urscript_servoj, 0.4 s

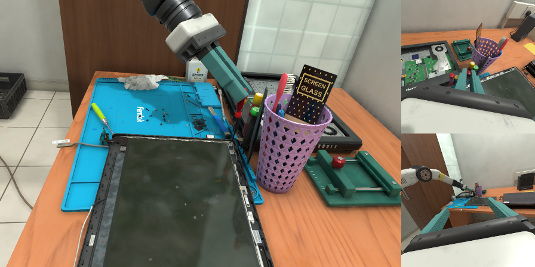R joints 18 40 0 123 87 77 14, 562 -23 256, 30 95 -7, 95 -30 1, 110. L joints 34 70 -28 44 83 34 -83, 807 687 121, 77 18 -61, 22 -97 0, 11. Camera 1041 243 343, -48 69 -54, 77 62 12
servoj([0.3140, 0.7048, 0.0076, 2.1495, 1.5129, 1.3506, 0.2360]) # right
rq_move(0) # right
servoj([0.5872, 1.2223, -0.4822, 0.7713, 1.4558, 0.5918, -1.4511]) # left
rq_move(230) # left

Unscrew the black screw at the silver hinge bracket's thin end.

servoj([0.6283, 1.2653, -0.4876, 0.6694, 1.4137, 0.6896, -1.4409]) # left
rq_move(255) # left
